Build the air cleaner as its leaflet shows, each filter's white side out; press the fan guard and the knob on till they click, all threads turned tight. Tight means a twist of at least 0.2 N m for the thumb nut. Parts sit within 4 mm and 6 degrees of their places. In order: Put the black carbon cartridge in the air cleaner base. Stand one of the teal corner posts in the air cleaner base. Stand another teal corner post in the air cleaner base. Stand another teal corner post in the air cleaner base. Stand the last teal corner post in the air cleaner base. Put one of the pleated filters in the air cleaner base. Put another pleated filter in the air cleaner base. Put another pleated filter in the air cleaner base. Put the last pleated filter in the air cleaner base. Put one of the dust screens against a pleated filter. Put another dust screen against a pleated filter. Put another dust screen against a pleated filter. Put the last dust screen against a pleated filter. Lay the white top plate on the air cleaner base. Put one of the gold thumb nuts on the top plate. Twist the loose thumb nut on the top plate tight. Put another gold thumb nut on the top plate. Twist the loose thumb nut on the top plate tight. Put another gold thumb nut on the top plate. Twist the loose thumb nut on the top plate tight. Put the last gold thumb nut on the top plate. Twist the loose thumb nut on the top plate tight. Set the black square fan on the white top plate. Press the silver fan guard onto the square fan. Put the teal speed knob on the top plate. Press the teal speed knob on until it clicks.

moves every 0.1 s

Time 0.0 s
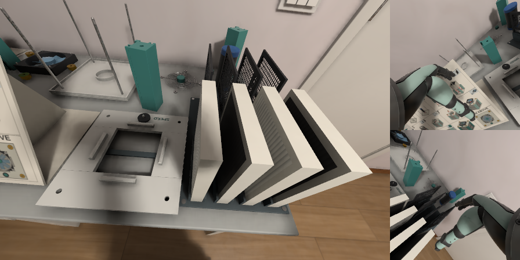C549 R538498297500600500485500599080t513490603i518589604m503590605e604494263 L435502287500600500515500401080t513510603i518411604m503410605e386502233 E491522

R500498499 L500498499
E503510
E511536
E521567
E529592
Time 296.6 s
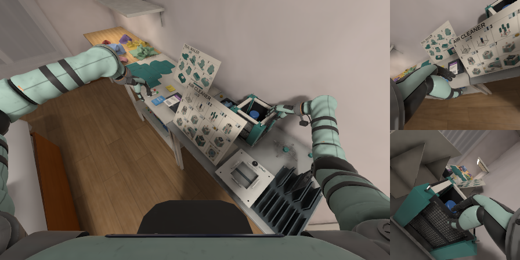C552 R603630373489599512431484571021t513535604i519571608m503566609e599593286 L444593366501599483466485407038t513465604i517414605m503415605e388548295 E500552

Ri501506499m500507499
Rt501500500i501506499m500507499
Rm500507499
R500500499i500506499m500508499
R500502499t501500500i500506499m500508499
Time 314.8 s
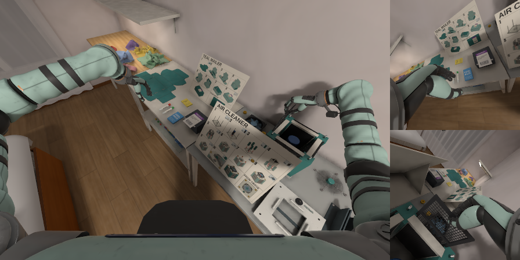C552 R609613364491599508427488567000t513536604i516545605m504544605e612585279 L444593366501599483466485407038t513465604i517414605m503415605e388548295 E500552

R499534499
R499533499
R499528499
R499522499
R499513499
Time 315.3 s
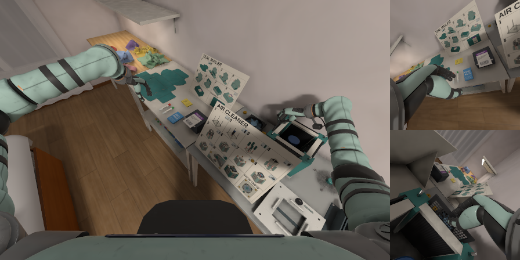C552 R609629364491599508427488567000t513536604i516545605m504544605e608591279 L444593366501599483466485407038t513465604i517414605m503415605e388548295 E500552

R499506499
hold
hold
hold
Rt501491501i500499500m500499500
Rt504487502i500499500m500499500
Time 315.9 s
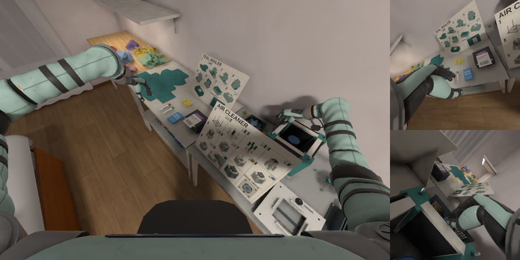C552 R609630364491599508427488567000t513535604i516545605m504544605e607591279 L444593366501599483466485407038t513465604i517414605m503415605e388548295 E500552

Rt506481503i500500499m500501500
R499499498t506481502i500501500m500501500
Rt506481501i500501500
Rt503482500
Rt499483499
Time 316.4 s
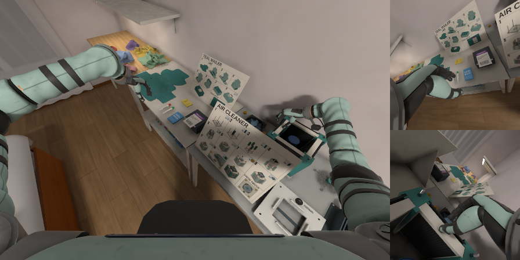C552 R609629365492599508427488567018t520514606i516545605m504545605e608591279 L444593366501599483466485407038t513465604i517414605m503415605e389548295 E500552

Rt494484498
Rt492484497
Rt497489498
Rt501494499
Rt503498500
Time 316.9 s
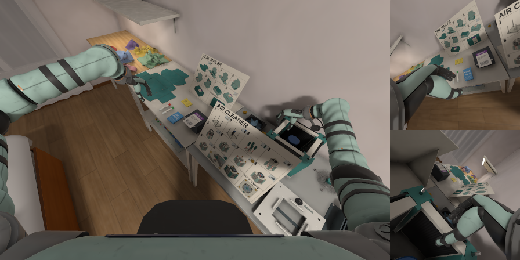C552 R609630364491599508427488567038t515494604i516545605m504545605e607591279 L444592366501599483466485407038t513465604i517414605m503415605e388548295 E500552

Rt502501501
hold
R500499499
R500500499
R500503499
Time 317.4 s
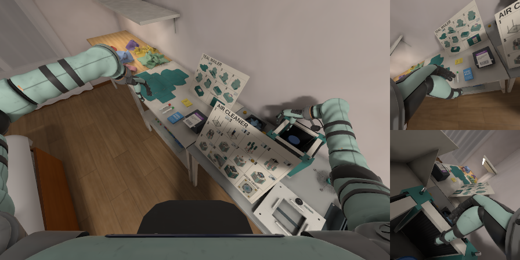C552 R609631364491599508427488567037t517495605i516545605m504545605e607591279 L444593366501599483466485407038t513465604i517414605m503415605e388548295 E500552

R499506499
R499507499
R499508499
R499507499
R499504499
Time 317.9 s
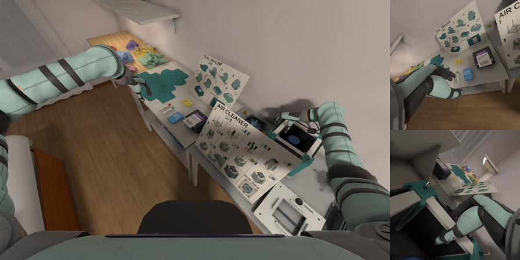C552 R609635364491599508427488567037t517495605i516546605m504545605e606592280 L444593366501599483466485407038t513465604i517414605m503415605e388548295 E500552

R499501499
R498498500
R497492501
R497483502
R498479501
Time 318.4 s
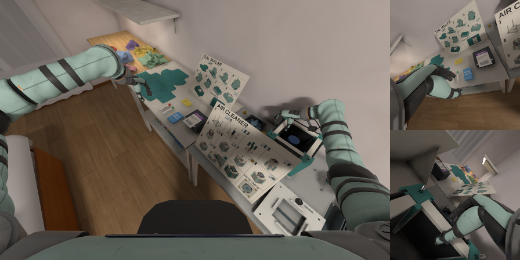C552 R608633365492599508427488567037t517495605i516546605m504545605e606592280 L444593366501599483466485407038t513465604i517414605m503415605e388548295 E500552

R499481500
R500486499
hold
hold
hold
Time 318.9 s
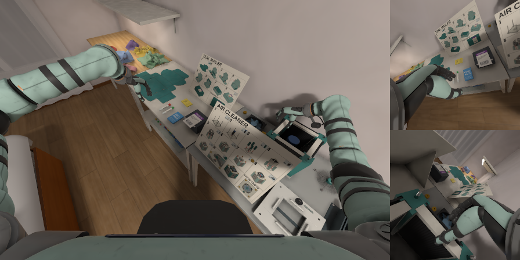C552 R608628366491599508427488567037t517495605i516546605m504545605e607590280 L444593366501599483466485407038t513465604i517414605m503415605e388548295 E500552

R499490499e498500503
R499481499
R499478499
R499480499
R499488498
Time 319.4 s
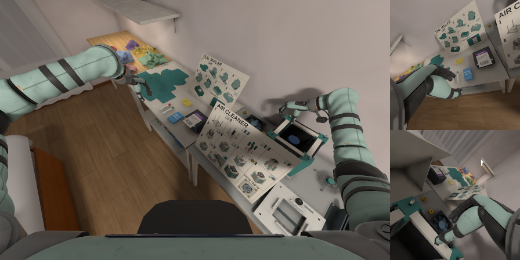C552 R608619366492599508427488567037t517495605i516546605m504545605e608589280 L444592366501599483466485407038t513465604i517414605m503415605e388548295 E500552

R500495498
hold
R500498499
B500500499
B497497490
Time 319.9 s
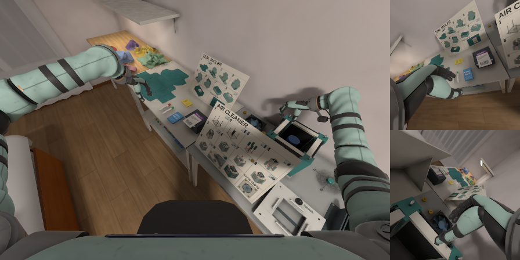C552 R608619365491599508427488567037t517495605i516546605m504545605e609588280 L444593366501599483466485407038t513465604i517414605m503415605e388548294 E500552

B491491474
B486485458
B482481446
B479479439
B479479439
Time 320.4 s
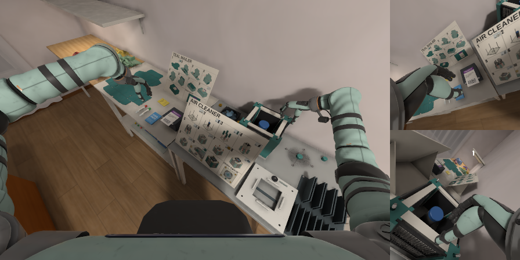C552 R608619365491599508427488567037t517495605i516546605m504545605e606589283 L444592366500599483466485407038t513465604i517414605m503415605e384548293 E500552

B482481446
B486486459
B492492476
hold
hold
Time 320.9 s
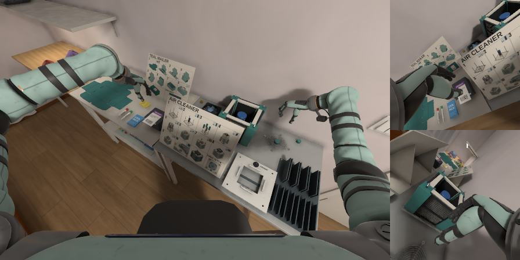C552 R607619366491599508427488567037t517495605i516546605m504545605e608589281 L443592367501599484466485407038t513465604i517414605m503415605e387548296 E500552

hold
hold
hold
hold
hold
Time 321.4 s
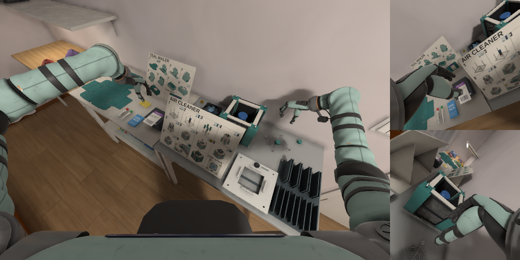C552 R608619365491599508427488567037t517495605i516546605m504545605e608589280 L444592366500599484466485407038t513465604i517414605m503415605e388548295 E500552

hold
hold
R496500496500498500500t496513500i501521501m499522501
R494503490500494500500t496507500i501529501m499528501
R490506482500489499500t497499499i501531500m499530500
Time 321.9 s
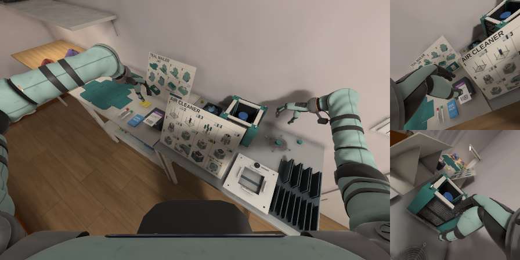C552 R606620363491599507423489563052t513503605i517568606m504567606e609589279 L444593366501599483466485407038t513465604i517414605m503415605e388548295 E500552

R486510476500485499500m500520499
R483512472499483499500
R482513471499482499500
R481514471499481499500m500501500
R481514471499481500500
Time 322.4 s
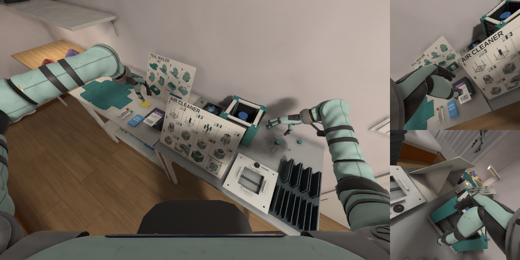C552 R597628348492600504406491534071t513497604i518581605m504582605e610595271 L444592366501599483466485407038t513465604i517414605m503415605e388548295 E500552

R481513471499481500500
R481513470499481499500
R481513470499480499500
R482513470499481499500
R481514471499481499500e496509490
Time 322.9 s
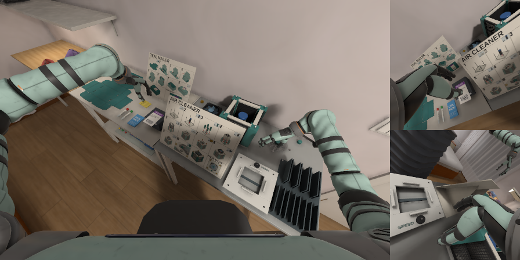C552 R588635334494600501400494503071t513497604i518581605m504582605e610599264 L444592366501599483466485407038t513465604i517414605m503415605e388548295 E500552

R481514471499481499500
R481514470499481499500
R481514470500481499500
R481513471500481500500
R482513471500481500500
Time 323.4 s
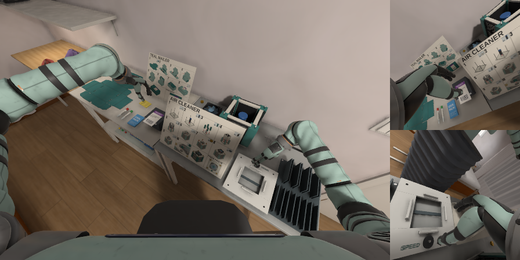C552 R577644316496600499407496464071t513497604i518581605m504582605e609603257 L444592366501599483466485407038t513465604i517414605m503415605e388548295 E500552

R482514471500481499500e494508491
R481514470500481499500e493509490
R481513470500481499500e494508490
R482513471500481499500
R482513471500482499500
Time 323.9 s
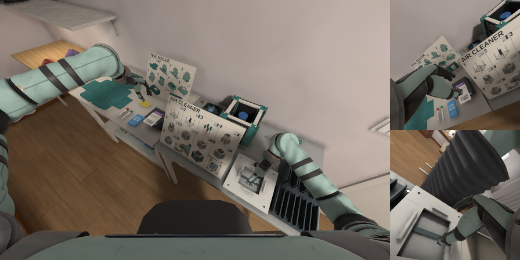C552 R567652300499600499426498433071t513497604i518581605m504582605e606607251 L444592366501599483466485407038t513465604i517414605m503415605e388548295 E500552

R482514471501482499500
R484515473501483499500
R486515477500486500500
R490513484500490500500e488509493
R495509491500495500500
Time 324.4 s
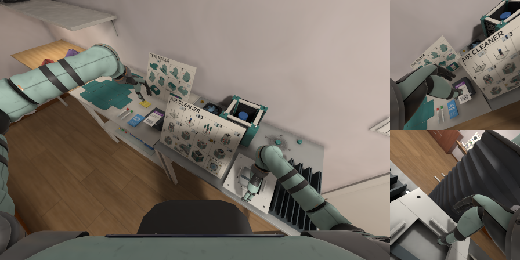C552 R560660289500600500445500416071t513497604i518581605m504582605e601612246 L444592366501599483466485407038t513465604i517414605m503415605e388548295 E500552

R498504496500498500500
hold
hold
hold
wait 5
R501500500
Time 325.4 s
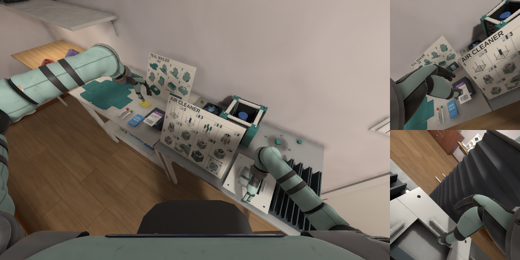C552 R560661289500600500446500416071t513497604i518581605m504582605e600613245 L444592366501599483466485407038t513465604i517414605m503415605e388548295 E500552

hold
R501499499
hold
R500499499
R500500499
R500503499
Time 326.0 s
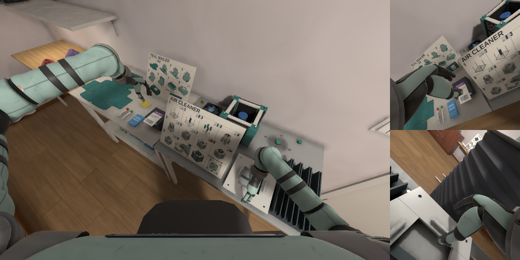C552 R560662289500600500446500416071t513497604i518581605m504582605e600613245 L444592366501599483466485407038t513465604i517414605m503415605e388548295 E500552

R501507498
R501513498
R501517499
R500514499
R500509499
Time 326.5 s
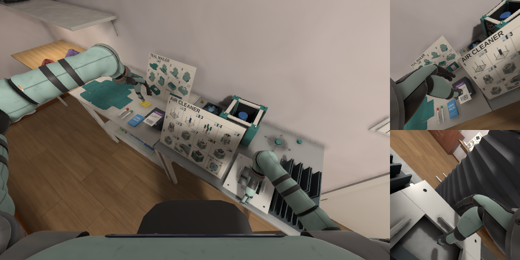C552 R560670288500600500446500416071t513497604i518581605m504582605e595616243 L444592366501599483466485407038t513465604i517414605m503415605e388548295 E500552

R500504499
hold
hold
Rt500504500i500498500m500497500
Rt500506500i500496500m500495500
Rt500506500i500496500m500495500
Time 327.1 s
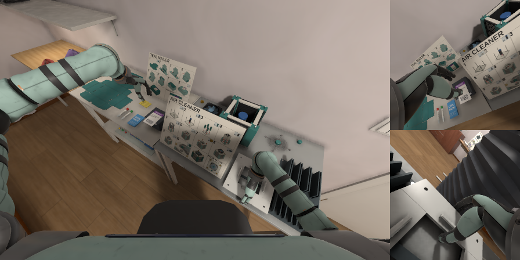C552 R560670288500600500446500416064t513502604i518578605m504578605e594616243 L444592366501599483466485407038t513465604i517414605m503415605e388548295 E500552

Rt500506500i500496500m500495500
Rt500506500i500496500m500495500
Rt500506500i500496500m500495500
Rt499500500i500496500m500495500
Ri500496500m499500500
Ri501500500
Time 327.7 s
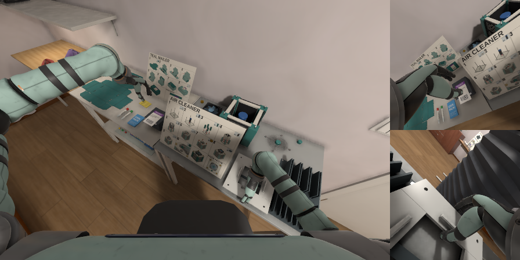C552 R560670288500600500446500416054t513505604i518572605m503573605e594616243 L444592366501599483466485407038t513465604i517414605m503415605e388548295 E500552

Rt501514500i500494500m500496500
Rt502528496i500485499m501491499
Rt503536492i499478497m501488498
Rm500488497
Rt503535491i499477496m500486497
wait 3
Rt504535490
Ri500481497
hold
Rt502534490
Rt502534491
Rt501534491i499480497
hold
hold
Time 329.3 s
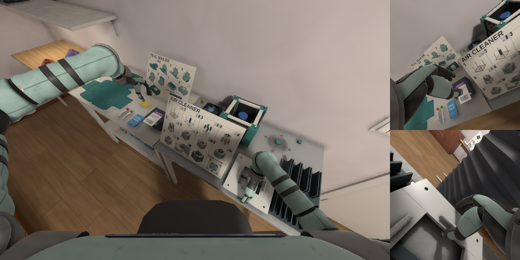C552 R560670288500600500446500416050t513509604i518571605m503572605e594616243 L444592366501599483466485407038t513465604i517414605m503415605e388548295 E500552

hold
R500490499e503498501
R500480499e511494503
R502467500500502500500e522487507
R504457501500504500500e528481509
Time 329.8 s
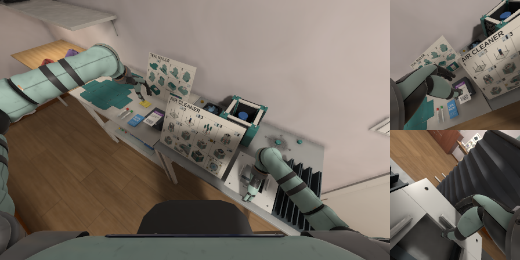C552 R561660288500600500444500417050t512509604i518571605m503572605e599613244 L444592366501599483466485407038t513465604i517414605m503415605e388548295 E500552

R509461503500508500500
R515470505500513500500
R519476506500516500500
R520480506500518499500
R521481506501519499500
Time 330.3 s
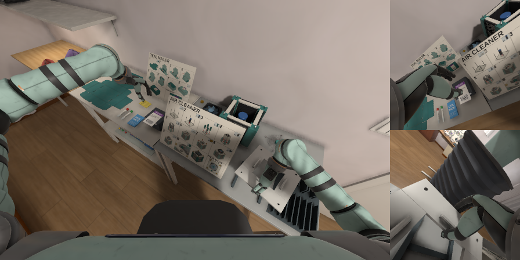C552 R568647291500600499426499433050t512509604i518571605m503572605e611605243 L444593366501599483466485407038t513465604i517414605m503415605e388548295 E500552

R521481506501519500500e508493487
R521482506501518500500
R521482506500518499500
R520481506500519499500
R520481506501519499500
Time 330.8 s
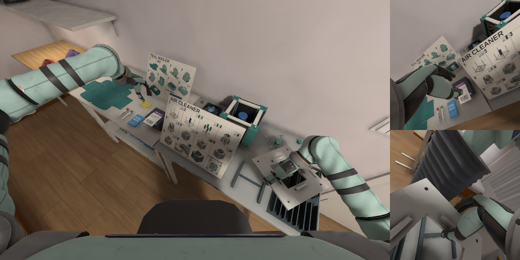C552 R581637296499600500406499467050t512509604i518571605m503572605e616600237 L444593366501599483466485407038t513465604i517414605m503415605e388548295 E500552

R520481506501518498500
R520481506500518499500e505494492
R520482506500518499500e504495492
R520482506500518499500
R520481506500518499500
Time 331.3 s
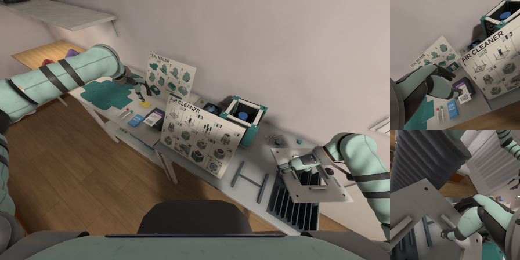C552 R592629299499600500400499498050t512509604i518571605m503572605e619595232 L444593366501599483466485407038t513465604i517414605m503415605e388548295 E500552

R520480506500519499500
R520481506500519498500
R520481506500518498500
R520481506500518499500e503496495
R519481506500519499500
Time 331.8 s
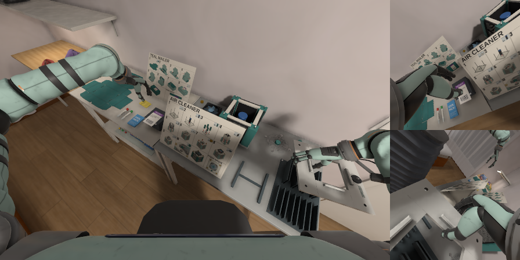C552 R604618304499600500407499537050t512509604i518571605m503572605e622591228 L444592366501599483466485407038t513465604i517414605m503415605e388548295 E500552

R519481506500519499500
R520481506500518499500
R520481506500518499500
R518482505500517498500
R513486504500513498500
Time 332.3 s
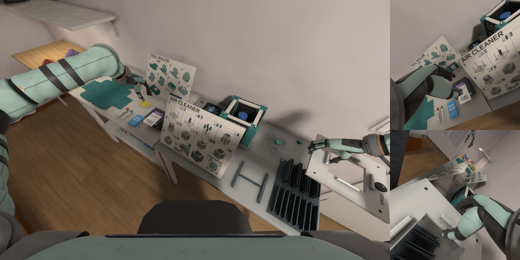C552 R615609308499600500425499566050t512509604i518571605m503572605e624587226 L444592366501599483466485407038t513465604i517414605m503415605e388548295 E500552

R508490502500508499500
R503493500500504499500
R500496499
hold
hold
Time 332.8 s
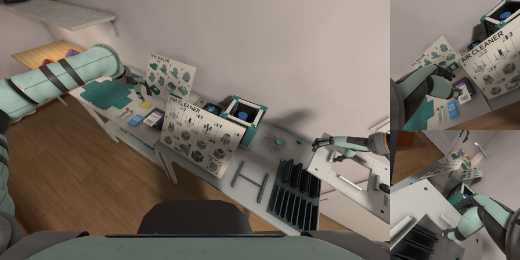C552 R617608308499600501428499570050t512509604i518571605m503572605e625586226 L444592366501599483466485407038t513465604i517414605m503415605e388548295 E500552

R499498499499500499500
hold
R499501499e503498499 L499502499
R498506499e506495496 L499508499e500510501
R499512499499500499500e508496495 L499514499e499517501
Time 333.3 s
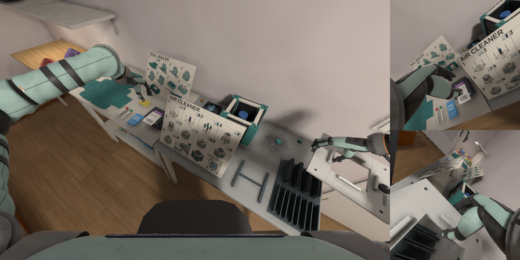C552 R617608308500600500428500570050t512509604i518571605m503572605e626584225 L444593366501599483466485407038t513465604i517414605m503415605e388549295 E500552

R499517499e508501496 L498519499e499521502
R499522499e506507496 L498525499e498525502
R499522499e505509497 L499524499e499525502
R499519499e504510499 L499520499e499522502
R499517498e503511499 L499518499e498520503
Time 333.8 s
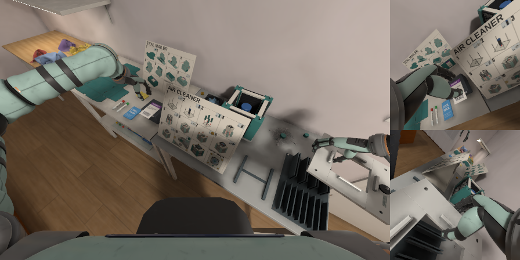C554 R617609305500600500428500570050t512509604i518571605m503572605e628575219 L444594363500599483466485407038t513465604i517414605m503415605e387548293 E500552

R499518499e503512500 L499520498e498522503
R499519499499500499500e502513501 L499521498499500500500e498523503
R499516499e502512501 L498518499e498521503
R499516499e502511500 L499517500e498520503
R499517499e502512500 L499518499e498520503
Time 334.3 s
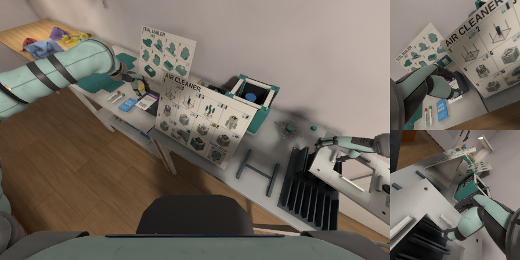C556 R617608300500600499428501570050t512509604i518571605m503572605e629570214 L444593359500598483466484407038t513465604i517414605m503415605e386548290 E500552

R499516499e501513501 L499518498e497520503
R499516499e501513501 L499517499e497520503
R499516499e501513500 L499517499e497520503
R499517499e501513500 L499518499e497520503
R499516498e501513500 L499518499e497520503
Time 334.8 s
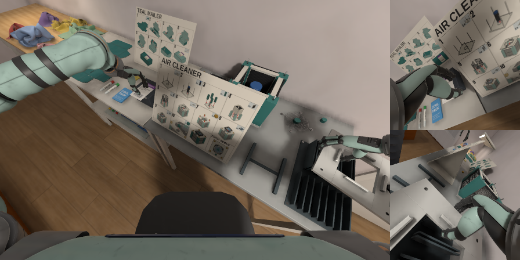C558 R617607295500600499428501570050t512509604i518571605m503572605e629566209 L444592353500598483466484407038t513465604i517414605m503415605e384546286 E500552

R499514498e501512500 L499515498e496519503
R499510499e501511500 L499511498501500500500e496517503
R499505499e501505501 Le497511502
R499499499500500500500e501500500
Re501497500
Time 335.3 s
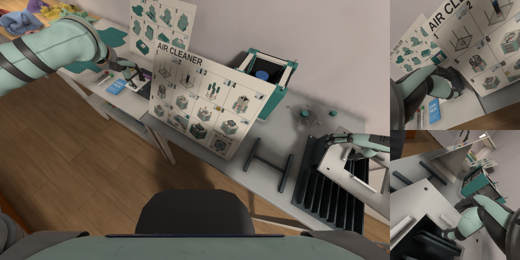C560 R617603290500600500428500570050t512509604i518571605m503572605e629563204 L444587349500599484466485407038t513465604i517414605m503415605e382545282 E500552

hold
L499500498
R499499499
R499497502499501499500
R500493509499503499500
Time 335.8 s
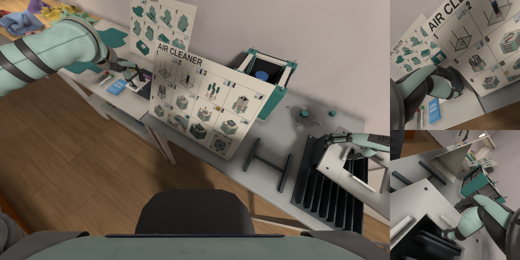C560 R617603291500600500429500570050t512509604i518571605m503572605e630563204 L444587349500599484466485407038t513465604i517414605m503415605e382545283 E500552

R502488520500507499500
R503483533500511499500
R504478543500515499500
R504476547500517499500
R502475548500517499500
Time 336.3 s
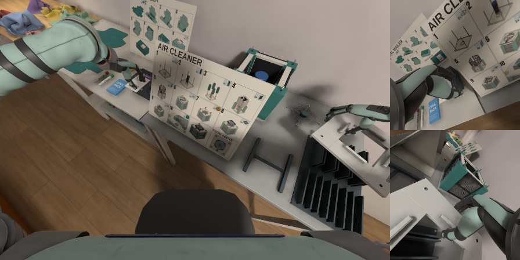C560 R619593313499600499449500586050t512509604i518571605m503572605e634554219 L444588349500599483466484407038t513465604i517414605m503415605e382545282 E500552

R498474548500517499500
R495474544500517498500
R494477537501515498500
R494480530501513499500e493465529
R495480528501512499500e496492527
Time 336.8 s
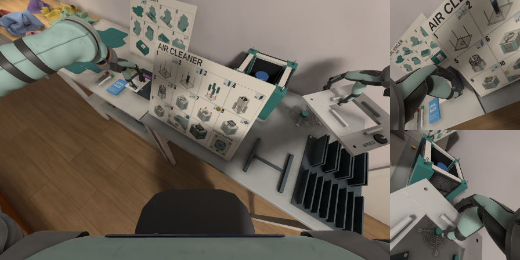C560 R617583335500600499474501597050t512509604i518571605m503572605e634533239 L444588348500599483466485407038t513465604i517414605m503415605e383545282 E500552

R492477534500515499500e498523536 L499499499
R486475542500517500500
R480473545500518500500
R475471543500518499500
R472472541501518498500
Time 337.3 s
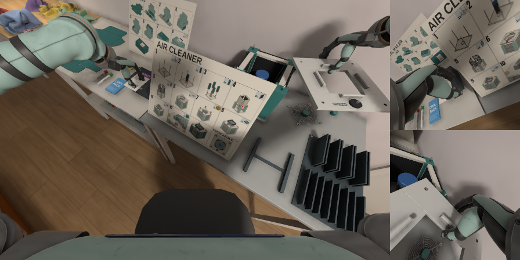C561 R608569357500600499506501600050t512509604i518571605m503572605e629543262 L444587348500599483466484407038t513465604i517414605m503415605e382544281 E500552

R470472540501518499500
R468472538500518499500
R466473536500518499500
R463474534501517499500
R462476532501516499500
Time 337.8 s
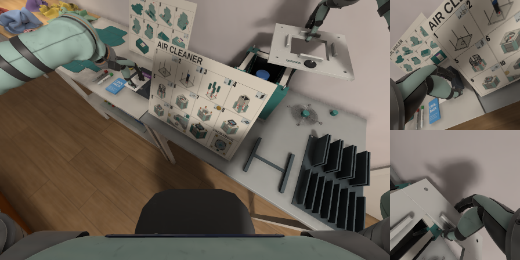C561 R593557376500600499536501593050t512509604i518571605m503572605e610540289 L444587348500599483466484407038t513465604i517414605m503415605e382544281 E500552

R464481528500515499500
R469492523500513499500
R480513514500508499500
R490533506500504500500
R497541501
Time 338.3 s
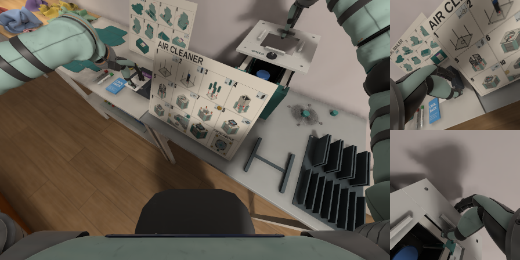C561 R580563387501600499554501584050t512509604i518571605m503572605e595539301 L444587348500599483466485407038t513465604i517414605m503415605e383544281 E500552

R500537498
R500523498
R499510498
R499502498
hold
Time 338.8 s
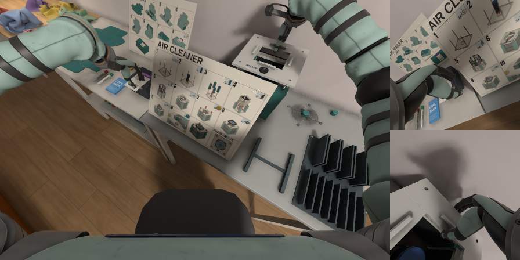C561 R580573387501600499554500584050t512509604i518571605m503572605e596546300 L444587348500599483466485407038t513465604i517414605m503415605e382544281 E500552

hold
hold
R500497498500500501500
hold
hold
hold
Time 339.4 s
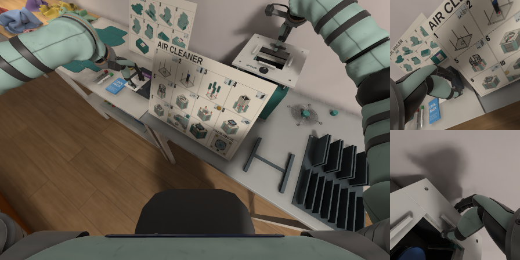C561 R580573387500600500554500584050t512509604i518571605m503572605e596546300 L444587348500599483466485407038t513465604i517414605m503415605e382544281 E500552

hold
R499497497
hold
hold
R500497498499500501500
R500499498
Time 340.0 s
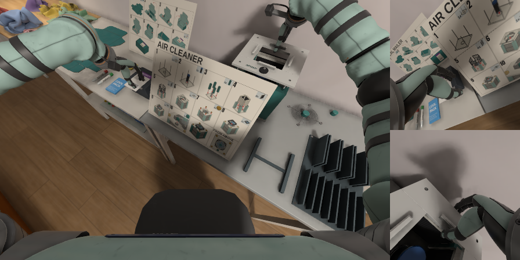C561 R580573387500600499554500584050t512509604i518571605m503572605e597546300 L444587348500599483466485407038t513465604i517414605m503415605e382544281 E500552

R500500498498500501500
R499502498
R499503498498500500500
R500502497498500500500
R500500497498500501500
